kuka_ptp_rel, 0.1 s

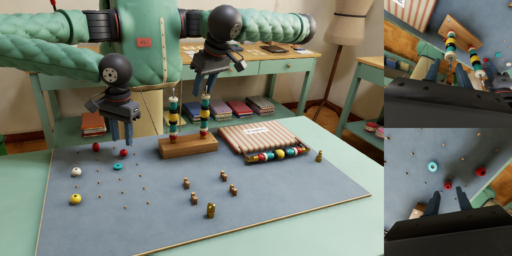R joints 99 58 -102 118 -89 83 -69, 683 -278 70, 0 0 -100, -78 -62 0, 39. L joints 95 26 -85 97 -67 96 -91, 714 -34 203, -29 -10 -95, 26 -96 2, 39. Torso joints 567. Camera 1409 -411 500, -79 39 -48, 43 90 4

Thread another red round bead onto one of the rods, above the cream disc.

L: PTP_REL {A1 0.02, A2 0.53, A3 -0.06, A4 3.73, A5 -2.60, A6 -1.64, A7 0.28}
